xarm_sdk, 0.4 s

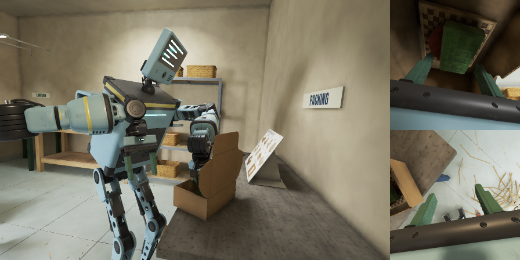R 436 -283 170, 33 -6 -94, -20 -98 -1, 72. L 514 -12 62, 0 37 -93, -100 0 0, 78. Base. Camera 903 -655 391, -58 80 -12, 81 59 5
right.set_servo_cartesian([436.1, -282.6, 169.8, -179.7, -19.8, -11.7])
right.set_gripper_position(553)
left.set_servo_cartesian([513.9, -11.8, 62.0, -179.9, 21.8, -90.0])
left.set_gripper_position(603)
base.move(0.0, 0.0, 0.0)

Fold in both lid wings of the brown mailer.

right.set_servo_cartesian([435.8, -282.6, 170.1, -179.7, -19.8, -11.8])
right.set_gripper_position(306)
left.set_servo_cartesian([502.4, 25.3, 140.2, -179.6, 18.9, -90.0])
